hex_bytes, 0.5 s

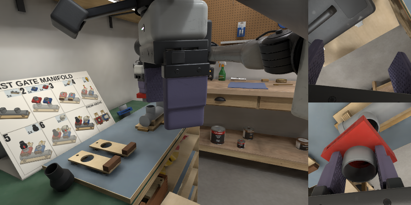R -33 139 722, 0 100 0, 74 0 67, 43. L 16 58 209, 0 100 0, -21 0 98, 94. Base. Camera 1205, -1 27 96, 100 4 0

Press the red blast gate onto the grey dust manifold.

8598AB9177F37FB94FA4B800800800800800800000800800800
